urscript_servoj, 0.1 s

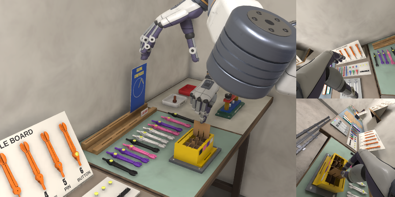R joints 27 79 -48 118 99 -39 -42, 425 -270 134, 7 9 -99, 45 88 11, 0, tips 15 41 124, 16 53 126, 6 44 64, -10 43 57, -22 41 52. L joints 102 23 -74 106 69 -101 78, 523 20 432, 0 0 -100, -100 0 0, 96, tips 15 12 123, 21 -106 124, 4 -106 125, -13 -107 122, -28 -104 102. Torso joints 761. Base. Camera 444 787 643, 15 -91 -39, -98 -18 4
servoj([0.4734, 1.3833, -0.8462, 2.0531, 1.7230, -0.6781, -0.7406]) # right
rq_move(255) # right
set_thumb([0.015, 0.041, 0.124]) # right
set_index([0.016, 0.053, 0.126]) # right
set_middle([0.006, 0.044, 0.064]) # right
set_ring([-0.010, 0.043, 0.057]) # right
set_little([-0.022, 0.041, 0.052]) # right
servoj([1.7819, 0.3987, -1.2980, 1.8454, 1.2080, -1.7613, 1.3585]) # left
rq_move(0) # left
set_thumb([0.015, 0.012, 0.123]) # left
set_index([0.021, -0.106, 0.124]) # left
set_middle([0.004, -0.106, 0.125]) # left
set_ring([-0.013, -0.107, 0.122]) # left
set_little([-0.028, -0.104, 0.102]) # left
set_torso([0.761])
set_base([0.000, 0.000, 0.0000])

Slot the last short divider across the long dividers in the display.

servoj([0.4621, 1.3719, -0.8526, 2.0396, 1.7187, -0.6677, -0.7542]) # right
set_thumb([0.017, 0.049, 0.122]) # right
set_index([0.018, 0.044, 0.123]) # right
set_ring([-0.010, 0.042, 0.057]) # right
servoj([1.7818, 0.3981, -1.2983, 1.8442, 1.2077, -1.7609, 1.3579]) # left
set_base([0.000, 0.000, -0.0003])
